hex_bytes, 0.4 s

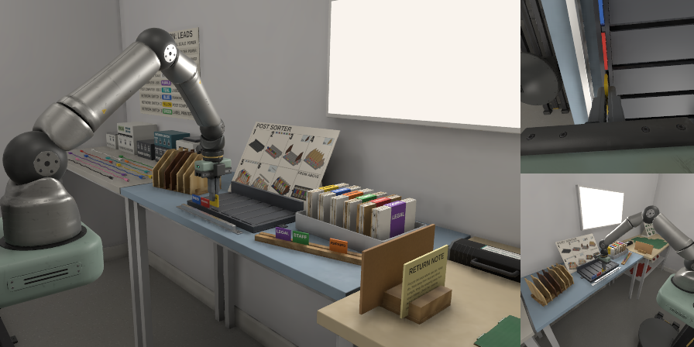R -150 374 1385, 0 100 0, 77 0 64, 3. Base. Camera 1238, 0 21 98, 100 0 0

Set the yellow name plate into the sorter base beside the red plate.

80E8018547FA80B805FFF800800800
